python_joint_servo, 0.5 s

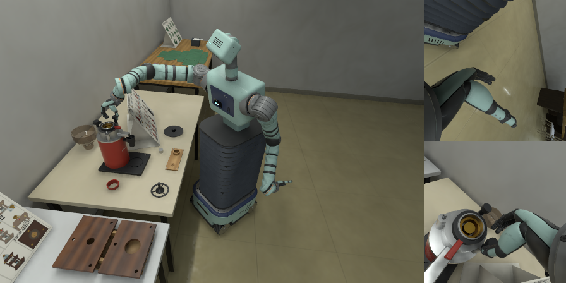R joints 94 56 -65 83 100 -124 135, 638 -258 996, 0 1 -100, 65 -76 -1, 40, tips 12 11 104, 17 64 105, 3 64 105. L joints -26 -2 23 84 29 -132 -25, -130 396 583, -89 44 7, 31 49 82, 81, tips 13 10 103, 18 -89 104, 3 -90 105. Torso joints 186. Base. Camera 882 800 1633, -52 -59 -62, -77 63 5
right.servo_j([1.639, 0.975, -1.140, 1.446, 1.749, -2.161, 2.354])
right.gripper.move(0.040)
right.move_thumb(0.012, 0.011, 0.104)
right.move_index(0.017, 0.064, 0.105)
right.move_middle(0.003, 0.064, 0.105)
left.servo_j([-0.460, -0.029, 0.396, 1.469, 0.499, -2.308, -0.432])
left.gripper.move(0.081)
left.move_thumb(0.013, 0.010, 0.103)
left.move_index(0.018, -0.089, 0.104)
left.move_middle(0.003, -0.090, 0.105)
torso.move(0.186)
base.move(0.000, 0.000, 0.000)

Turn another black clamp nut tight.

right.servo_j([1.614, 1.000, -1.119, 1.413, 1.696, -2.117, 2.266])
right.gripper.move(0.033)
right.move_thumb(0.012, 0.019, 0.105)
right.move_middle(0.003, 0.065, 0.105)
left.servo_j([-0.463, -0.029, 0.395, 1.472, 0.499, -2.306, -0.433])
